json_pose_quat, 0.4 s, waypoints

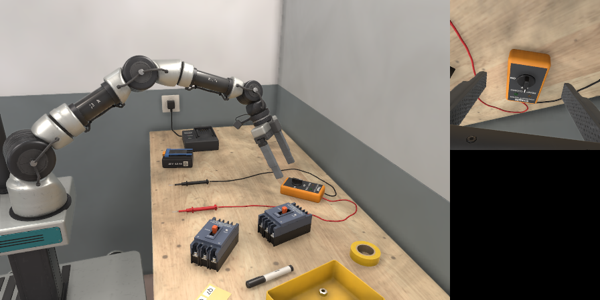R 765 -5 89, 36 -34 -87, 69 72 0, 113. Camera 258 -973 617, 27 88 -40, 96 -29 0
{"arm": {"position": [0.765, -0.005, 0.089], "rotation": [0.240, 0.359, 0.897, -0.096], "gripper": 0.113}}

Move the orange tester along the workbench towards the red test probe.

{"arm": {"position": [0.792, -0.023, 0.016], "rotation": [0.241, 0.353, 0.899, -0.094]}}
